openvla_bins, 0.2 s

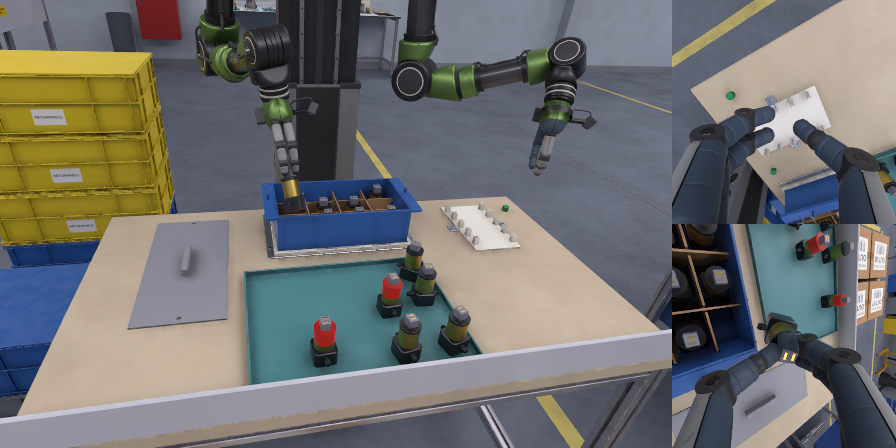R -96 -113 864, 20 98 -5, 15 -8 -98, 3, tips 0 -11 144, 12 3 144, -12 16 147. L 474 -136 989, -5 85 52, -35 47 -81, 17, tips 0 18 146, 12 -17 147, -12 -16 146. Base. Camera 561, 5 -85 -52

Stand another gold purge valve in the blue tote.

127 115 142 146 169 137 0 128 128 128 128 129 128 128 128 128 128 128 128 128 128 128 34 128 128 128 128 128 128 128 128 128 128 128 128
